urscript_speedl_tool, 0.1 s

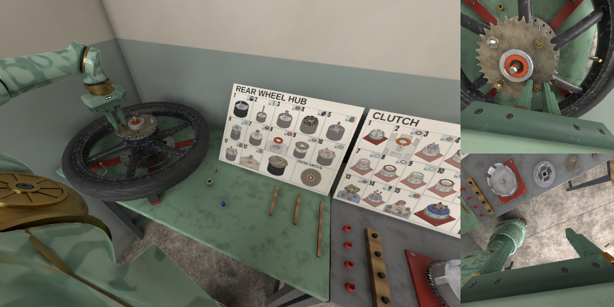R 522 189 -167, 0 100 1, 82 1 -57, 110. L -396 363 515, 0 100 0, -60 0 -80, 19. Base. Head 35 45. Camera 530, 0 71 71, 100 0 0

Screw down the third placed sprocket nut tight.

speedl(in_tool([0.000, 0.000, 0.000, 0.00, 0.00, 0.00]), a=5) # right
rq_move(0) # right
speedl(in_tool([0.000, 0.000, 0.000, 0.00, 0.00, 0.00]), a=5) # left
rq_move(192) # left
set_base([0.000, 0.000, 0.00])
set_head([0.00, 0.00])
